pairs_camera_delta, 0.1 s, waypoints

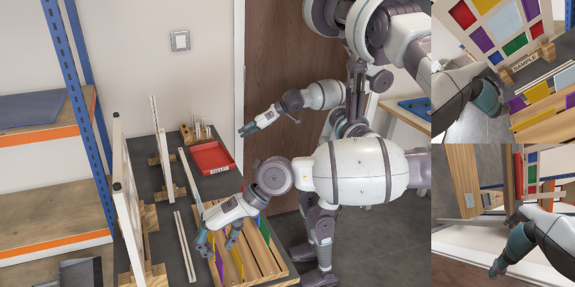R 189 -75 1615, -42 29 86, -78 37 -51, 119, tips 21 -14 152, 30 130 154, 6 130 154. L 8 262 818, -5 86 51, 96 -9 26, 31, tips 22 -32 153, 29 -84 155, 6 -84 155. Base. Camera 774, -4 -85 -53

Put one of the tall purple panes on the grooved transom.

R: position x=+0 y=+0 z=-1 rotation rx=+0.3 ry=+0.1 rz=+0.0 thumb thumb_x=+0 thumb_y=+0 thumb_z=+0 index index_x=+0 index_y=+0 index_z=+0 middle middle_x=+0 middle_y=+0 middle_z=+0 | L: position x=+0 y=+5 z=+4 rotation rx=+0.3 ry=+0.3 rz=+0.1 grip=-1 thumb thumb_x=+0 thumb_y=+0 thumb_z=+0 index index_x=+0 index_y=-1 index_z=+0 middle middle_x=-1 middle_y=-1 middle_z=+0 | base forward=-1 left=+0 turn_left=+0.0
